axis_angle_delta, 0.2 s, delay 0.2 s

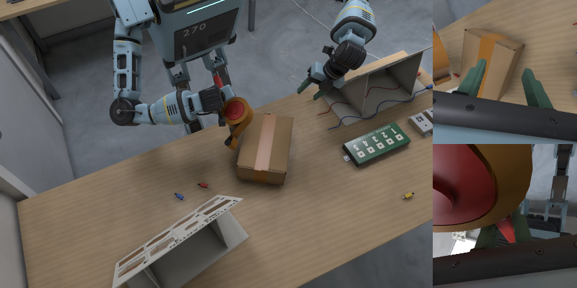R 334 -53 939, -50 45 -74, -20 -89 -40, 22. L 514 188 1005, -25 -34 -91, 52 74 -42, 55. Base. Camera 1081 -407 1958, -48 20 -85, 45 89 -5

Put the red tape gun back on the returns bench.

right position: 4.0 -12.3 -6.2; rotation: -0.68 0.30 -0.67 37.1; gripper: 0.0
left position: 0.0 0.0 -0.1; rotation: 0.14 0.97 -0.19 0.1
base: 0.0 0.0 0.0
